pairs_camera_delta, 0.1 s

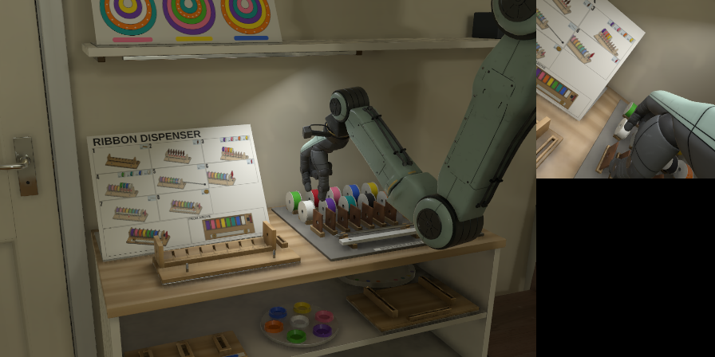R 117 27 1387, 0 96 28, -36 -26 89, 36, tips 19 18 148, 20 94 150, 8 52 90, -13 48 80. Base. Camera 542, 0 -96 -28

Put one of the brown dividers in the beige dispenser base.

position x=+8 y=+10 z=+9 rotation rx=+0.0 ry=+0.5 rz=+0.1 thumb thumb_x=+0 thumb_y=+0 thumb_z=+0 index index_x=+0 index_y=+0 index_z=+0 middle middle_x=+0 middle_y=+0 middle_z=+0 ring ring_x=+0 ring_y=+0 ring_z=+0 | base forward=+0 left=+0 turn_left=+0.0
